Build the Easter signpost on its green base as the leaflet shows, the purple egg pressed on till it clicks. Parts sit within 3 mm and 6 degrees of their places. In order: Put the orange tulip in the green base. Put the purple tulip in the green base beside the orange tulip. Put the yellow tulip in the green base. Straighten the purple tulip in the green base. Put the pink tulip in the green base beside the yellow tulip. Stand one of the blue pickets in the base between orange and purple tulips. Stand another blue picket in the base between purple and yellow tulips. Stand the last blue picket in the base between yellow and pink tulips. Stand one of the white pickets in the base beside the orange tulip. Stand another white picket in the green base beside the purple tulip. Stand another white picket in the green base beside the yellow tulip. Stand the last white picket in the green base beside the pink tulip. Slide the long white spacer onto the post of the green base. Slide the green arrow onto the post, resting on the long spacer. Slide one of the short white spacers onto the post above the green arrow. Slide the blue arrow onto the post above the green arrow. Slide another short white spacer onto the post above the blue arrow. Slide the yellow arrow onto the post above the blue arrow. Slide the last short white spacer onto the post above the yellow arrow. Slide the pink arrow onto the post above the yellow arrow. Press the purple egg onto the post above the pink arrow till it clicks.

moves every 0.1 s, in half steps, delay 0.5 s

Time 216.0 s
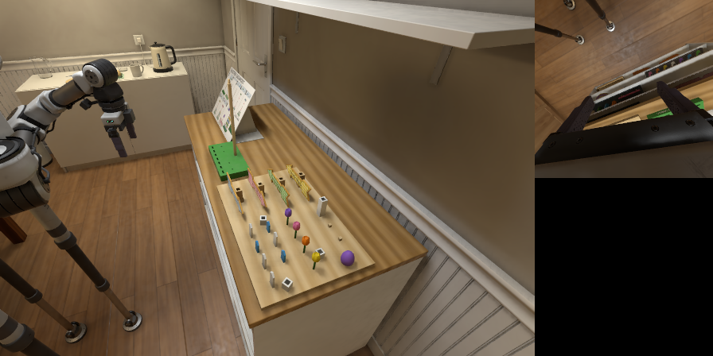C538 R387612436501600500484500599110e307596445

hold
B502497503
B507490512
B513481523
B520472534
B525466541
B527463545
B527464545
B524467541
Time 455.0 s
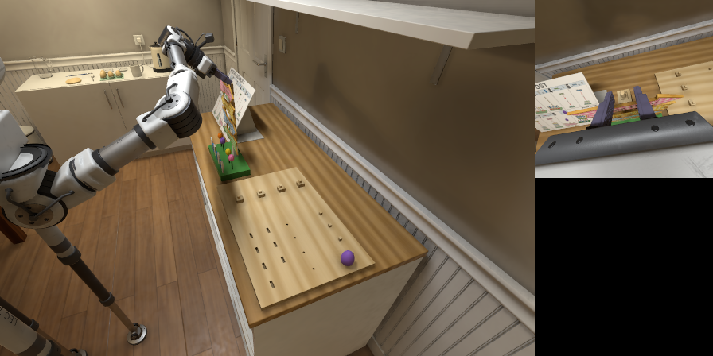C538 R465577499573563527535499407035e447568400

R573510402497506508500e533514408
R573510402497506508500e529518408
R571512402497506508500e524522411
R573512404497504508503e519524413
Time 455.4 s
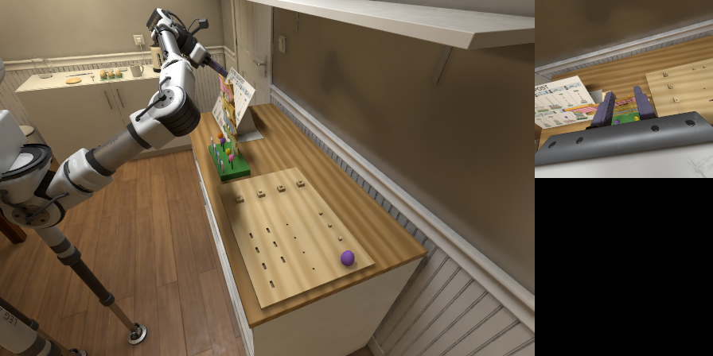C538 R466568484571566525534500406035e449562391

R573510402497504508500e514524416
R573510402497504508500e510524419
R571512404497506508500e505524422
R570518405497506508500e502526425
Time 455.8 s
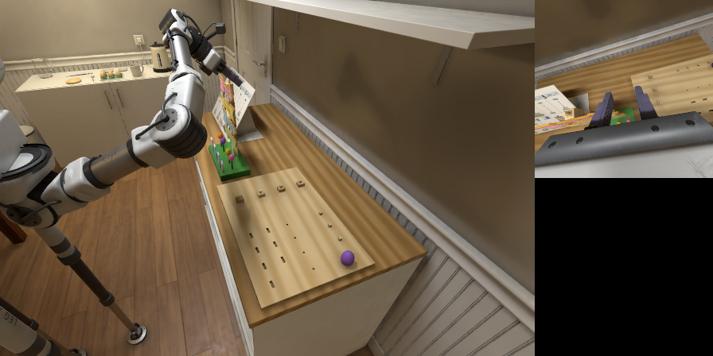C538 R480570465568570522530500405038e455565373

R570528405497506508500e501532429
R569542409497506508504e500536432
R565554414499506508500
R561566419499504508500
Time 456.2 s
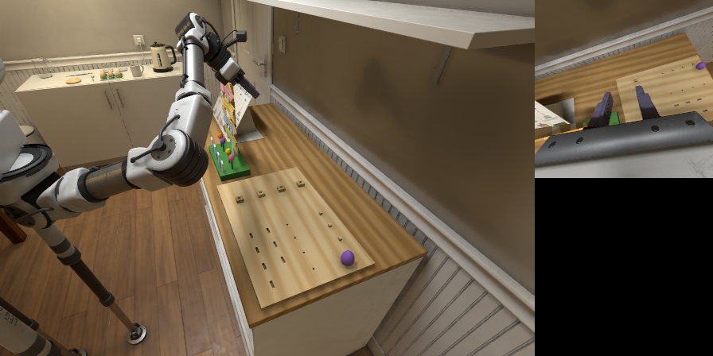C538 R495572445565574519528500404041e458570356

R558574422497504508500
R555578426497504508500
R554578427497506508500
R554578427497506508503e488544454
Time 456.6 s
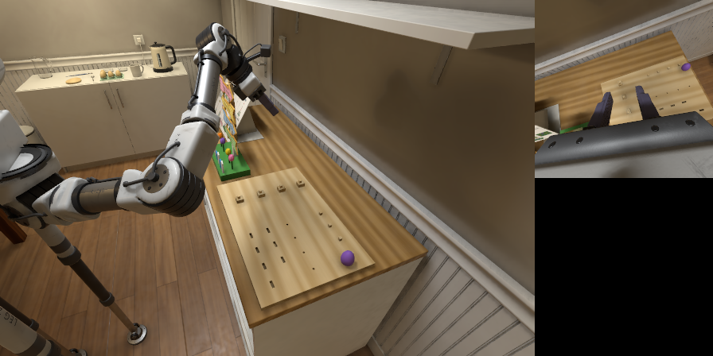C538 R508578426561577515524500403043e459576341

R557580426497506508500e487542458
R555580426498504506500e488542462
R555580426498504506500e485544463
R554578427497504508500
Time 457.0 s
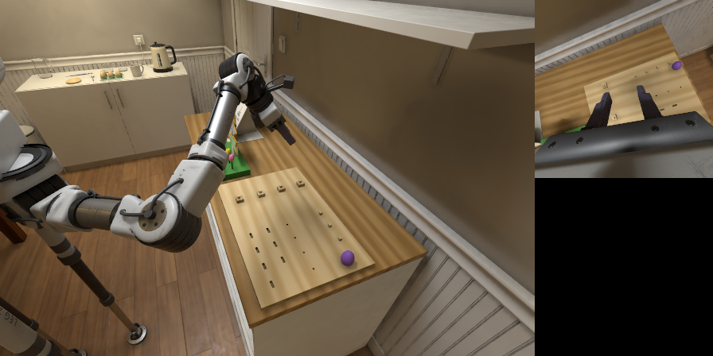C538 R519593411557581513521500402045e458587329

R557578426499506508500
R556576428499506508504
R555580426498506506500
R554580427498504506505
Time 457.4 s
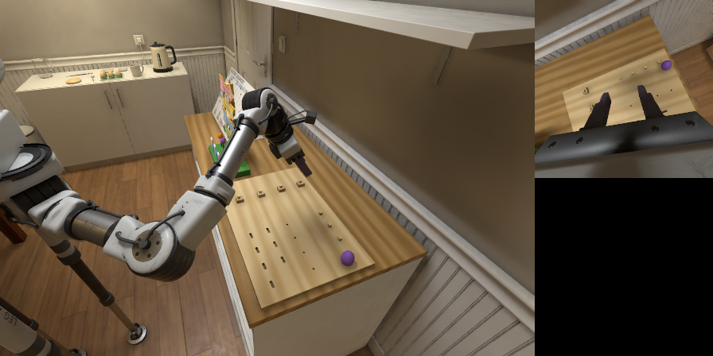C538 R530609396553584510518500402048e455596321

R555580426497504508500e497522497
R555580432497504508500
R553580438498504506500
R545580454499504504500
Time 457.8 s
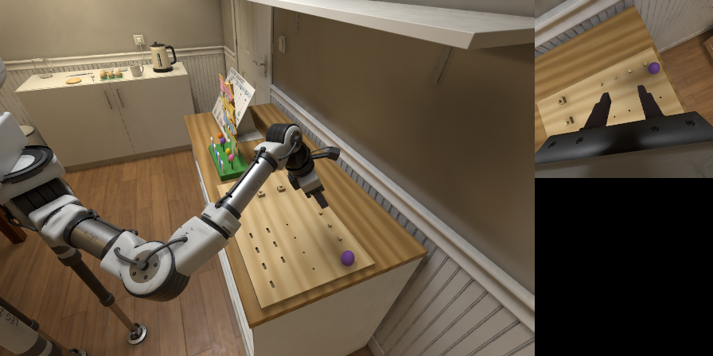C538 R541625381549587507514500401048e453604316

R534564469
R519542487
R508518496
R502504501
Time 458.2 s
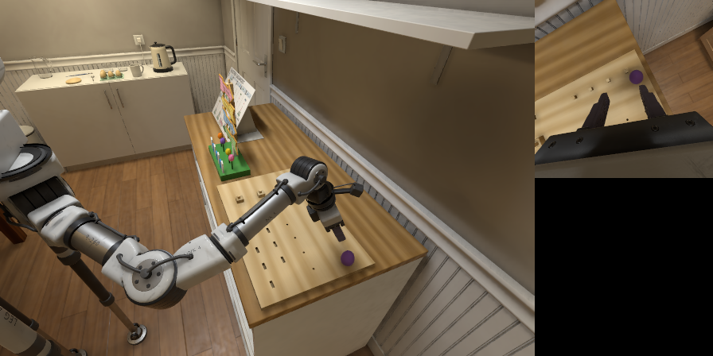C538 R552641366544590504512499401053e452610316

hold
hold
R506518502499500502500
R510536501
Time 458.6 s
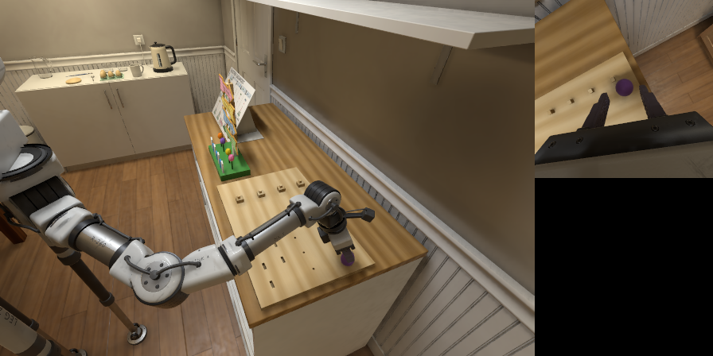C538 R558652360543590503511499401053e453615318

R514550503
R515548501
R514542503499500502500
R512536502
R506520500
hold
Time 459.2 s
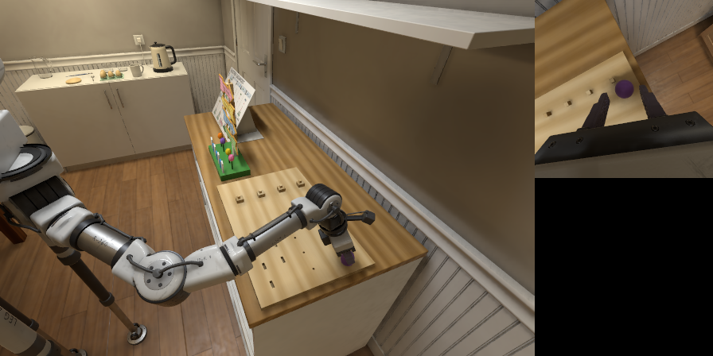C538 R559656361542591503511498401053e453616320

hold
R500500500500502500460
R502500501500502500460
R502500501500500500460
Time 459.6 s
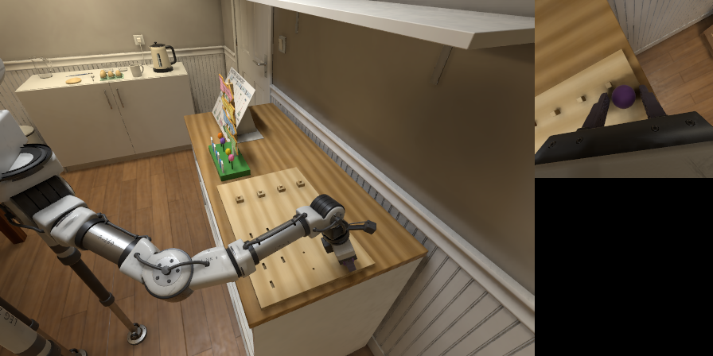C538 R562664361541591503511498401053e454619324

hold
R500500500500500500461
hold
hold
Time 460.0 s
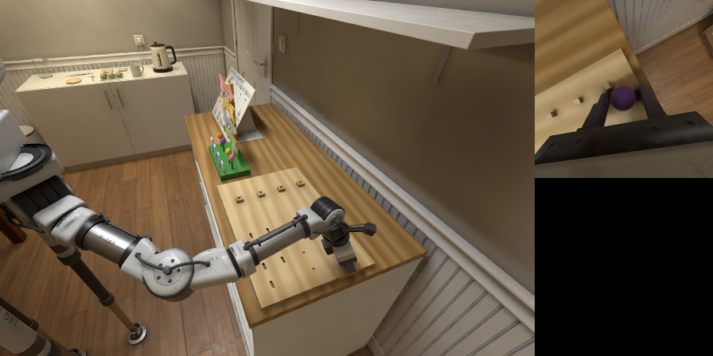C538 R562665361542591502510498401053e454620324

hold
hold
hold
R500476500500500500508
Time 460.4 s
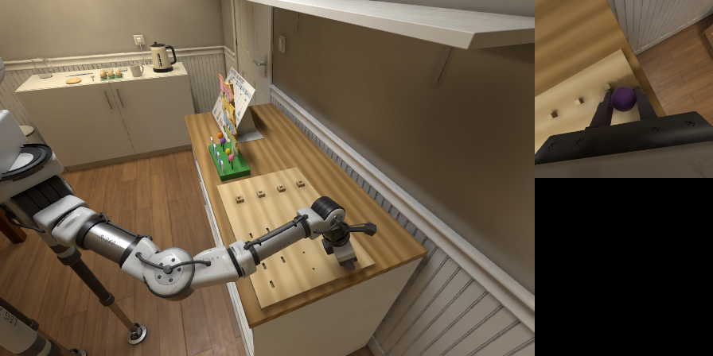C538 R562665361542591502510498401036e454620324

R497450501e503472492
R486428510e501464485
R471426524500498500500e498470482
R451428545500496500500e493478478
R434436558500496500500e491482476
R423444567
R419450570500496500500
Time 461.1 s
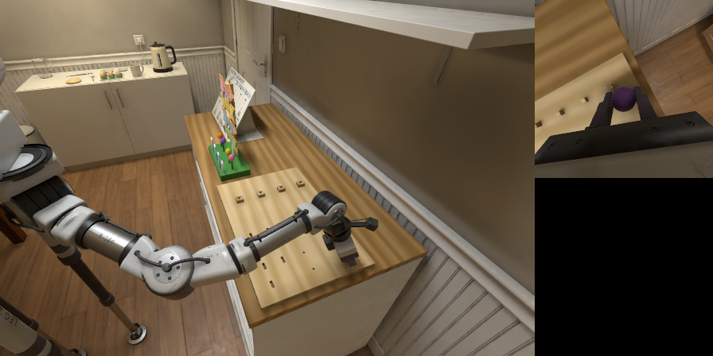C538 R562659361542591502510498401037e455617323

R419450572
R419450572499496502500
R419448572501496503500
R420448574501496503500e510470514
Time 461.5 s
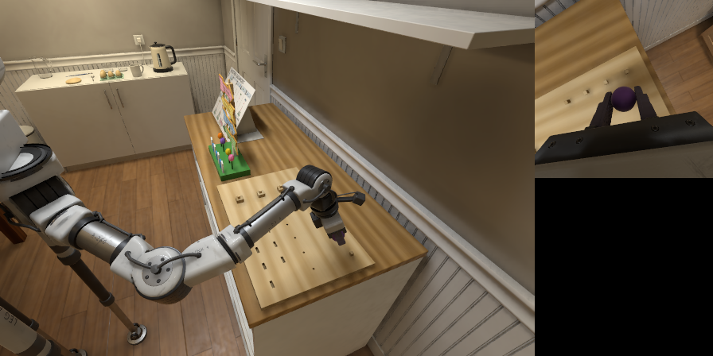C538 R551646370543590503512498401037e454612319

R424444576499496502500e512470521
R428442575499494502500e517464531
R434438577500494500500
R436438576500494500500
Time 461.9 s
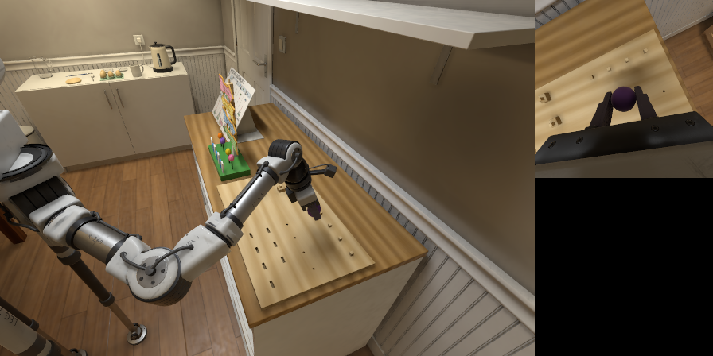C538 R536636384543590504514497401037e453610317

R438434578500494500500e516442546
R436436578500494500500e511428542
R436436578500494500500e506416540
R436438576501494503500e502418545
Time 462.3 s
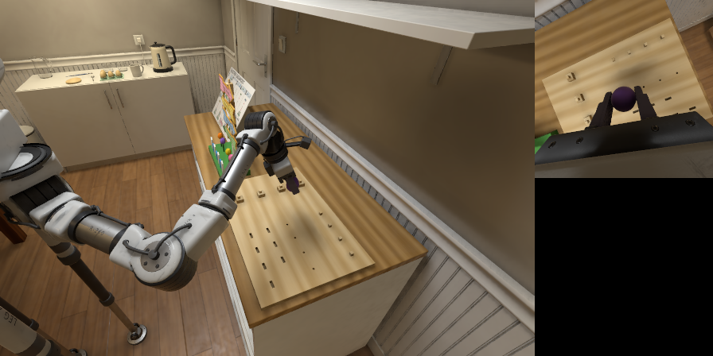C538 R521624399542591505517498402037e455604321

R438436576501494503500e501428553
R438436576500494500500
R438436576500494500500
R438436576500492500500
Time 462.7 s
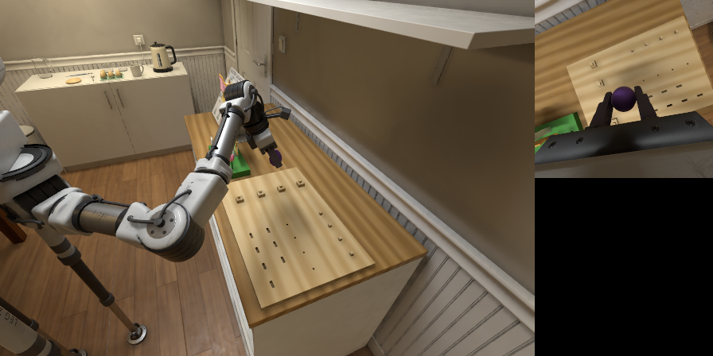C538 R508611415542590507521498402037e458594329

R438436576500494500500
R438436578500494500500
R438436578500494500500e484450579
R438436576500494500500e478450577
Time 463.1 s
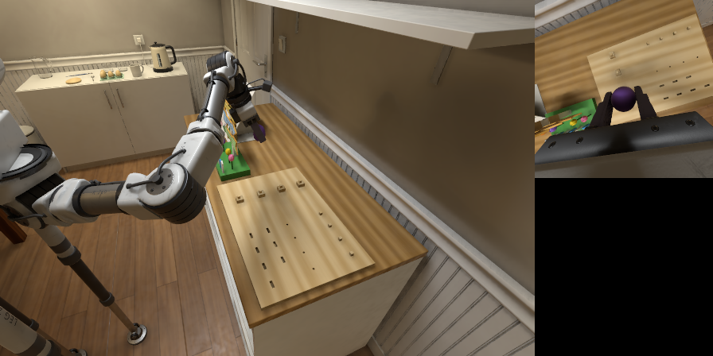C538 R496599431542590509525498403037e459579340

R438436576501494498500e474452578
R438438578500494500500e470458583
R441442581500494500500e464460587
R443452588500494500500e459466590
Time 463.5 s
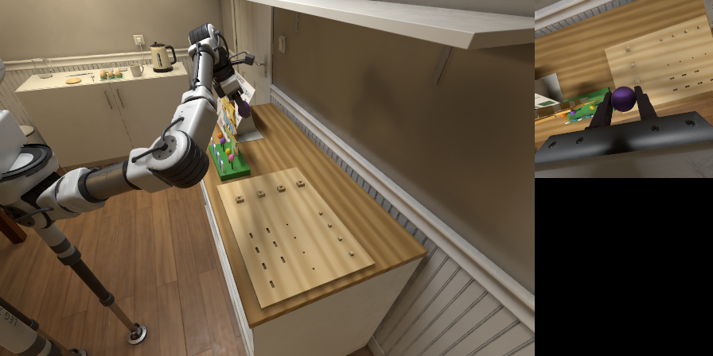C538 R484586446541591511529498404037e459571355

R450474597e460486598
R460498607
R470518608500498500500
R478526602
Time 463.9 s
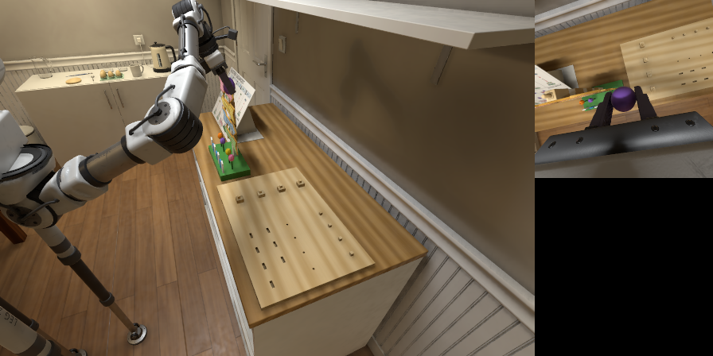C538 R472573462541591512533498405037e454561372

R485526582503498499500
R490522560
R498514531
R501506511
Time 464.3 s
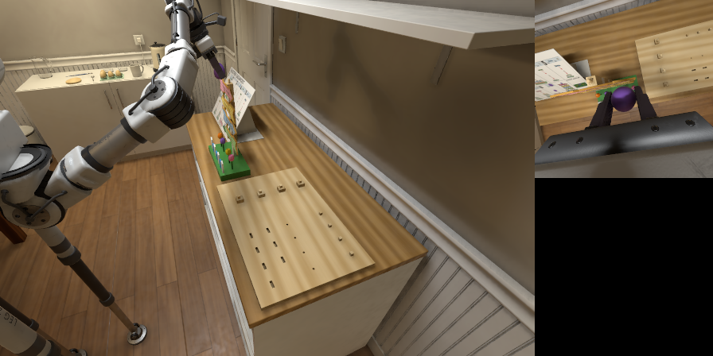C538 R462568482540591513534498406037e446558392

hold
hold
R500500500
R509500503500500500490
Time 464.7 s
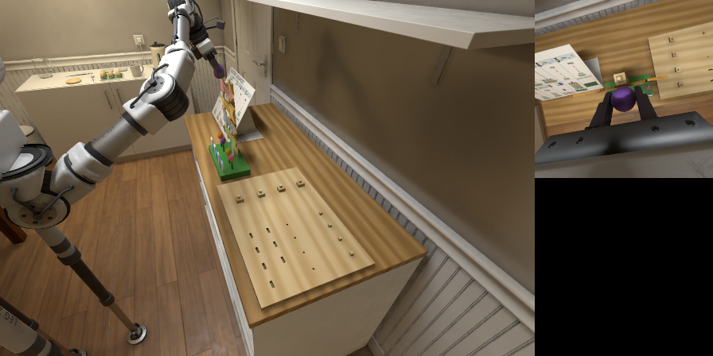C538 R459573497541590514535499406037e438560407

R527502509
R539504515
R539510515
R528512512
R515516505
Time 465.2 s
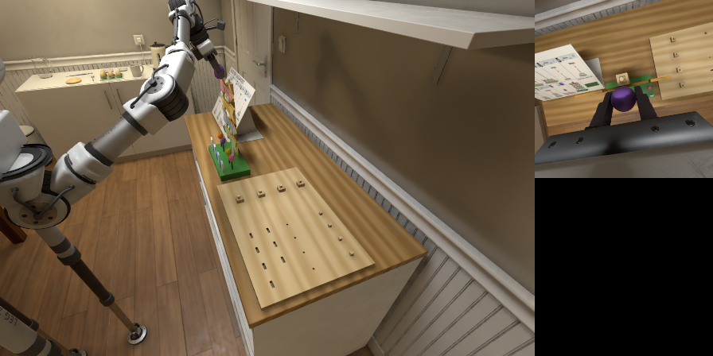C538 R460573497541590514536499407037e438561408

R504514501
R500510500
hold
hold
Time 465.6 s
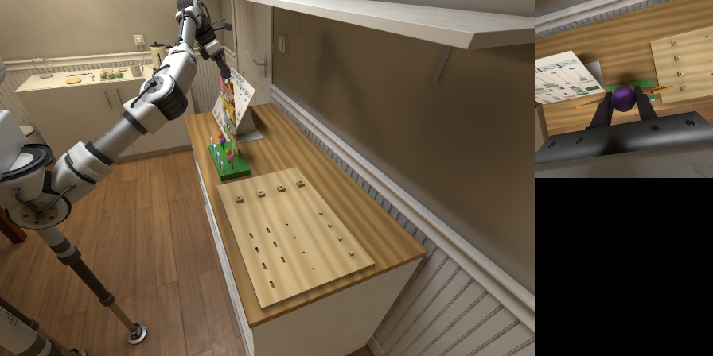C538 R466574500540590514536499407036e436562410

R500506500
R500512500
R502516501e506502496
R502516501e506502496
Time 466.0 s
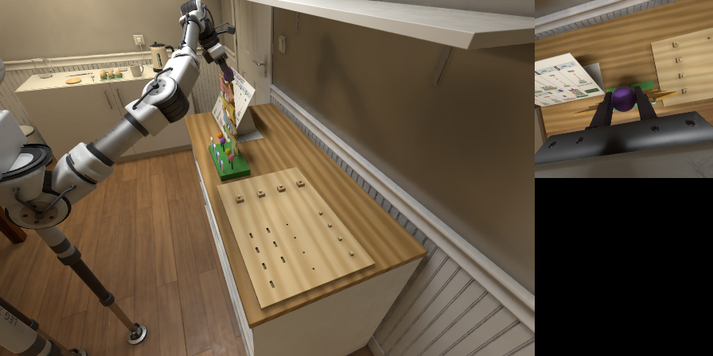C538 R468577500541590514536499407036e437563410

R504520501e506506496
R504526501
R506530502
R506530502
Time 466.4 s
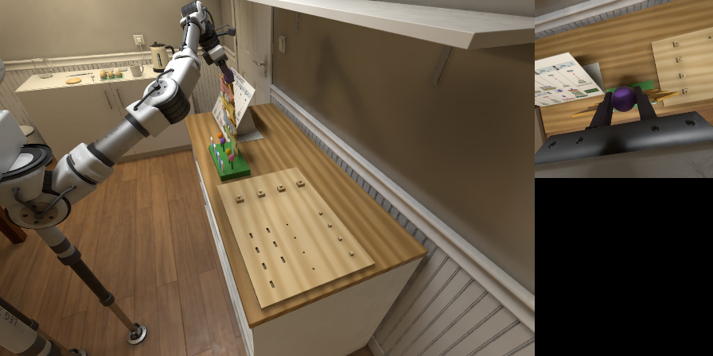C538 R468578500541590514536499407036e438564410

hold
R506522502
R504514501
R502506501
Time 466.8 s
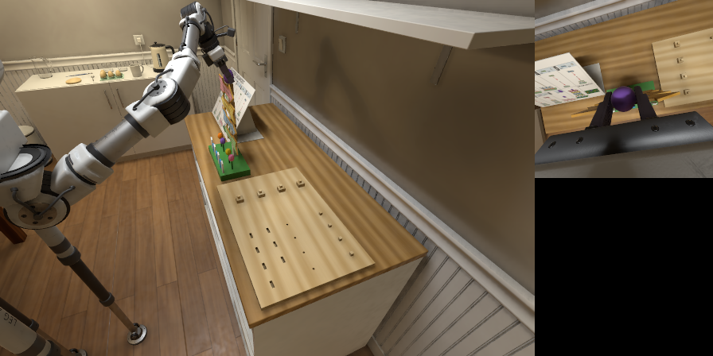C538 R468579500542590515536499407037e439564409

R502504501
hold
hold
R502502501497500501509
hold
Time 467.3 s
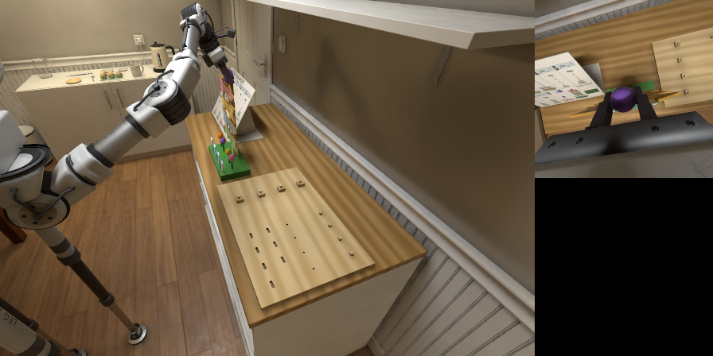C538 R468579500541590515536499407037e439564409

R500500500
hold
R500498500
R500494500500500500509
R500490500501500498509
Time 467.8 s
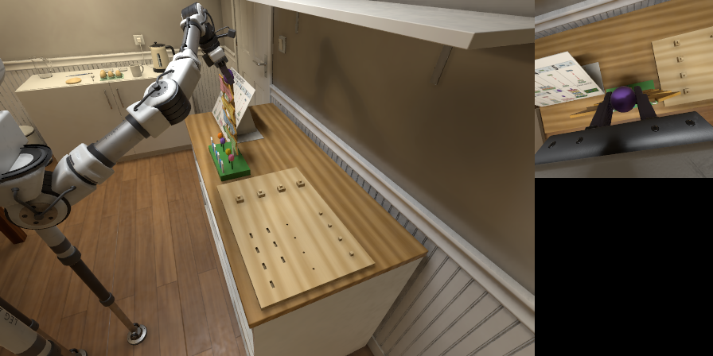C538 R468579500540590514536499407037e438564410

R500488500501500498509
R500490500500500500509
hold
R498496499500500500509
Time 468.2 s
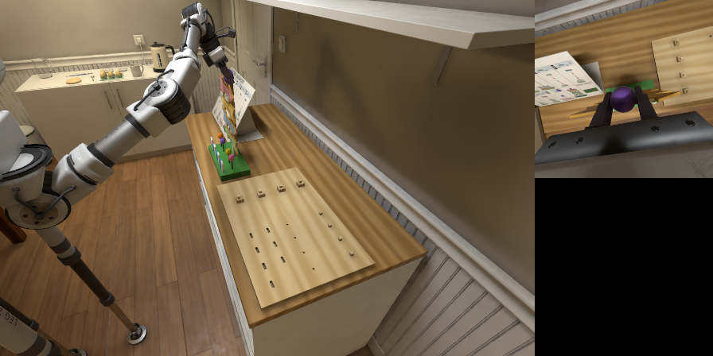C538 R468579500540591514536498407037e438564410

R498498499
hold
R500500500500500500514
hold
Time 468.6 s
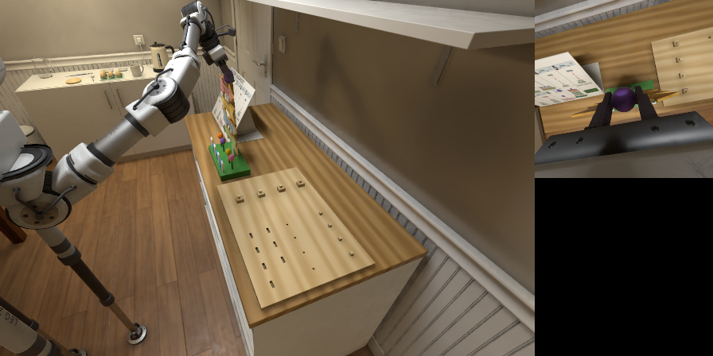C538 R468578500540590514536498407038e438563410

hold
hold
R496492499
R492474497
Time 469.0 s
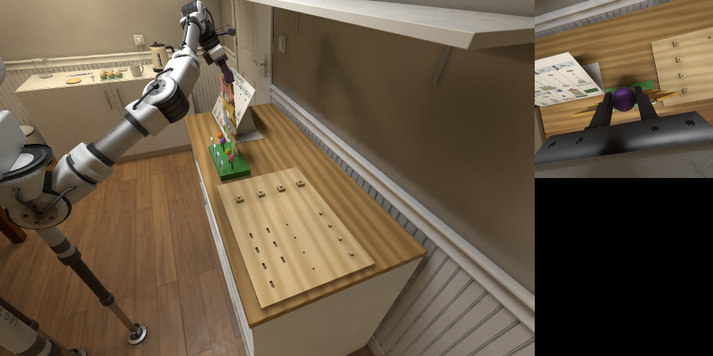C538 R468578500541590514536498407045e437563410

R479452493
R463436485
R440440478e486462487
R422456469
R411474464
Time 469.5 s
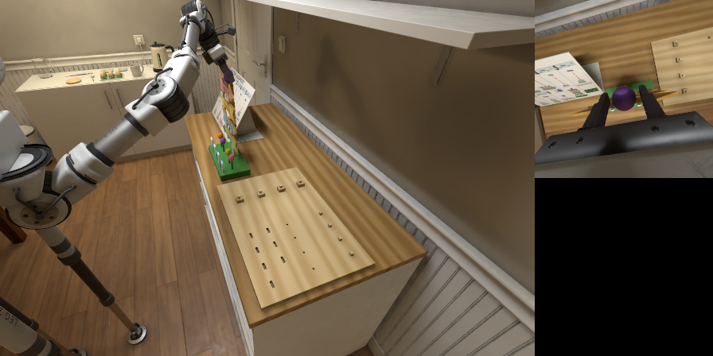C538 R467577500541590514536498407052e437563410

R410486461
R420492467
R439496475
R461498485e498492493
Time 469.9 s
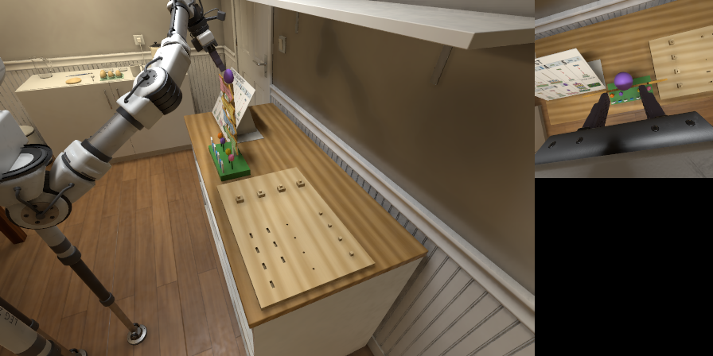C538 R458566497541590514536499407052e434557410

R484500492
hold
hold
hold
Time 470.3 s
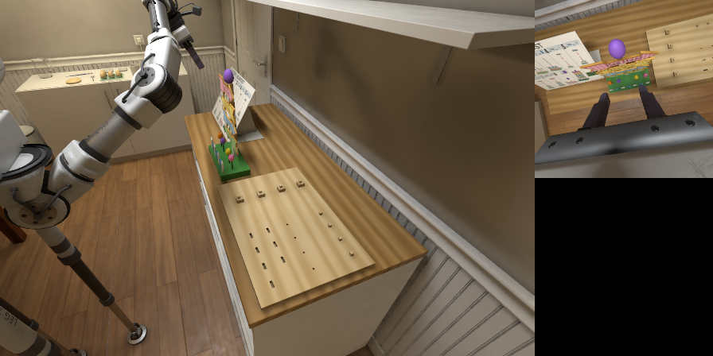C538 R442562490541590514536499407052e436554405

hold
hold
hold
hold
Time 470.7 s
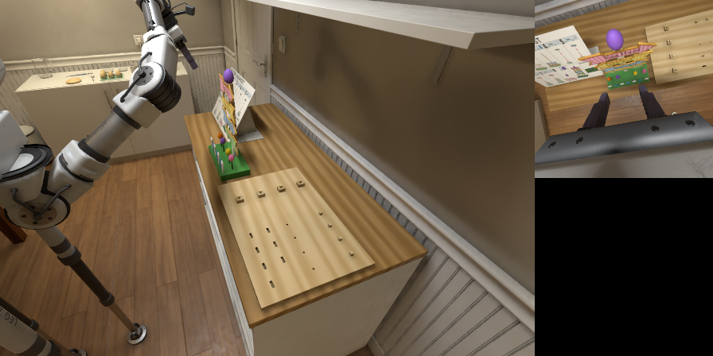C538 R438562489541590514536499407052e435553404

hold
hold
hold
hold
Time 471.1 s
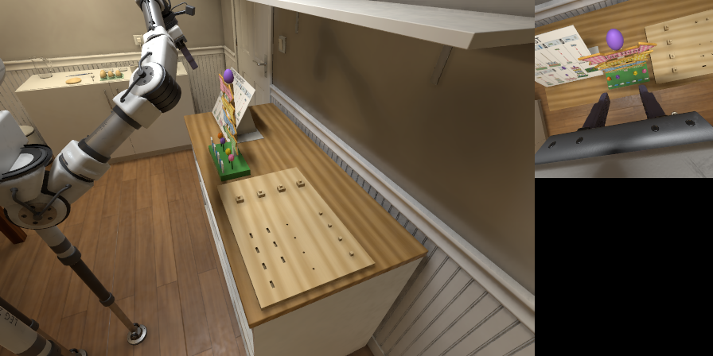C538 R438562489540590514536499407052e435553404

hold
hold
hold
hold
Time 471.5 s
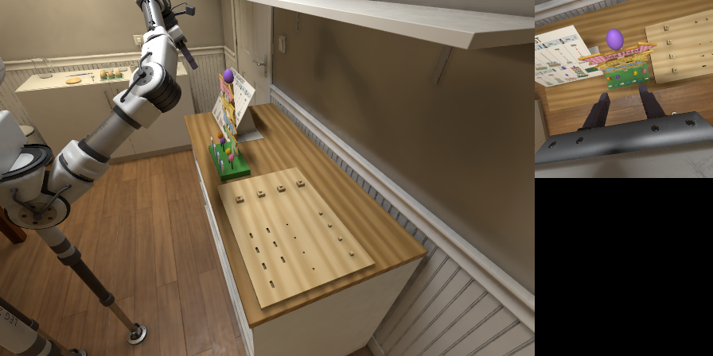C538 R438562489540590514536499407052e435553404

done
